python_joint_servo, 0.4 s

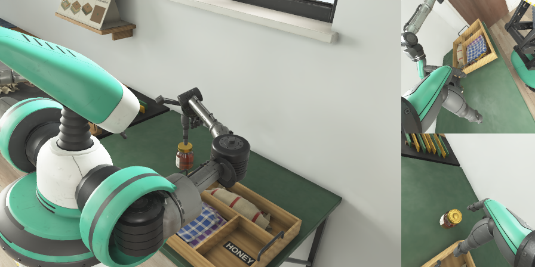R joints 98 1 -89 69 70 -60 35, 561 175 186, 0 0 -100, 78 63 0, 96, tips 15 -12 123, 24 101 126, 6 106 125, -10 40 66, -21 39 59. L joints 68 114 -58 130 131 -61 -66, 332 318 223, 13 4 -99, -26 96 0, 71, tips 15 12 123, 15 -104 124, 6 -44 74, -10 -40 66, -21 -39 60. Torso joints 237. Base. Camera -246 -644 888, 62 58 -52, 70 -71 5
right.servo_j([1.703, 0.016, -1.547, 1.206, 1.216, -1.040, 0.602])
right.gripper.move(0.096)
right.move_thumb(0.015, -0.012, 0.123)
right.move_index(0.024, 0.101, 0.126)
right.move_middle(0.006, 0.106, 0.125)
right.move_ring(-0.010, 0.040, 0.066)
right.move_little(-0.021, 0.039, 0.059)
left.servo_j([1.183, 1.981, -1.006, 2.276, 2.288, -1.063, -1.157])
left.gripper.move(0.071)
left.move_thumb(0.015, 0.012, 0.123)
left.move_index(0.015, -0.104, 0.124)
left.move_middle(0.006, -0.044, 0.074)
left.move_ring(-0.010, -0.040, 0.066)
left.move_little(-0.021, -0.039, 0.060)
torso.move(0.237)
base.move(0.000, 0.000, 0.000)

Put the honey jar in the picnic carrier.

right.servo_j([1.657, -0.209, -1.598, 0.874, 1.186, -0.974, 0.610])
right.move_thumb(0.015, -0.013, 0.123)
right.move_index(0.024, 0.105, 0.124)
left.servo_j([1.180, 1.979, -1.007, 2.275, 2.286, -1.061, -1.157])
left.move_index(0.015, -0.105, 0.124)
torso.move(0.238)
